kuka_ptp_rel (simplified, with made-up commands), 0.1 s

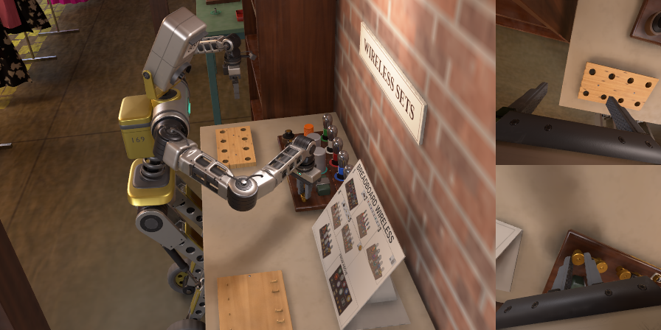R joints 70 45 -72 94 -101 90 8, 478 -211 62, 1 9 -100, -61 79 6, 23. L joints 107 93 -90 128 -80 104 -143, 290 370 192, 0 0 -100, 0 -100 0, 110. Torso joints 374. Base. Camera 241 -1636 1216, 3 82 -58, 99 -9 -7

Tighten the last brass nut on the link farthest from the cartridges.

R: PTP_REL {A1 0.02, A2 0.03, A3 -0.05, A4 0.18, A5 -0.16, A6 -0.02, A7 0.14}
R: GRIP(37.5)
